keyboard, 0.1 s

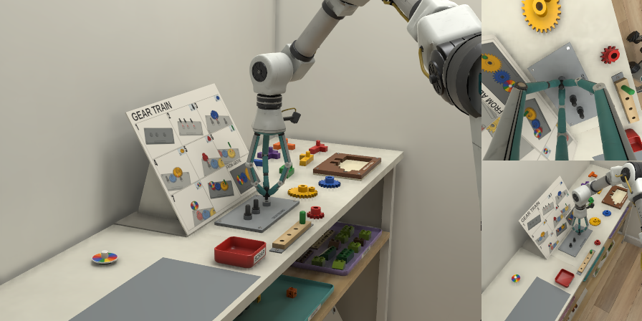R 66 563 1789, -1 100 0, 8 0 -100, 7, tips 0 -10 199, 8 5 199, -9 6 200. Base. Camera 611, 0 26 96, 100 0 0

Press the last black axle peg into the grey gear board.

> f2 x7
